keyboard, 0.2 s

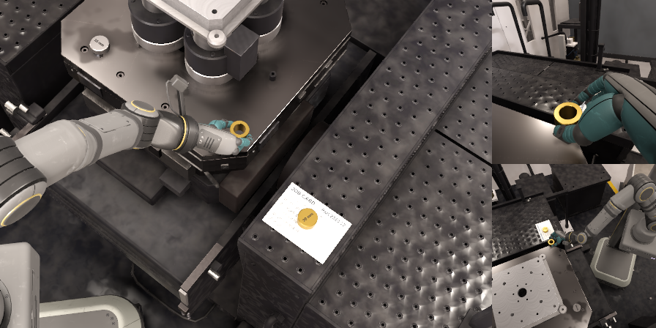R 30 995 539, 42 69 59, 81 0 -59, 18, tips 14 17 104, 12 59 105, 6 37 53. Camera 1893, 4 90 43, 100 -4 0

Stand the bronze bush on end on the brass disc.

> d34 f11 s29 x15
